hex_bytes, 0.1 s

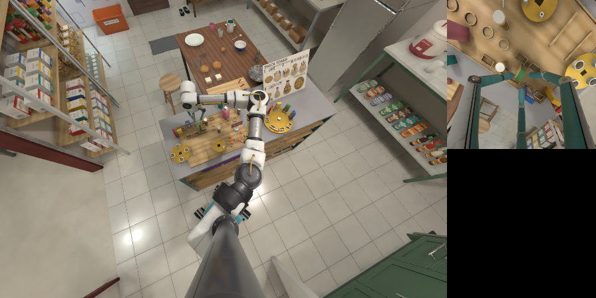R -186 907 577, 1 100 0, -86 1 -51, 39, tips 0 -26 200, 22 13 199, -23 13 200. Base. Head -50 68. Camera 1042, 0 93 37, 100 0 0

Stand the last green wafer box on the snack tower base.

7FE7F980C800800800C64800800800800800800800800800800800800800800
